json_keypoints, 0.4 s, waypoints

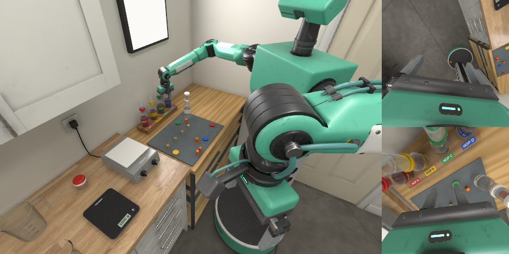R 507 -608 217, 2 -10 -100, -94 -33 1, 45. L 541 449 589, 0 0 -100, 0 -100 0, 110. Base. Camera 690 583 932, -23 -74 -64, -95 30 -1
{"right": {"points": [504.9, -596.2, 336.7, 537.7, -597.1, 216.9, 476.5, -618.5, 217.8]}, "left": {"points": [541.0, 449.2, 709.2, 540.8, 384.1, 589.2, 540.8, 514.1, 589.2]}, "base": [0.0, 0.0, 0.000]}

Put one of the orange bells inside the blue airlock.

{"right": {"points": [396.4, -536.8, 244.6, 430.6, -559.6, 127.3, 365.9, -563.0, 127.0]}, "left": {"points": [541.6, 449.6, 708.9, 541.5, 384.4, 589.0, 541.5, 514.4, 588.8]}}
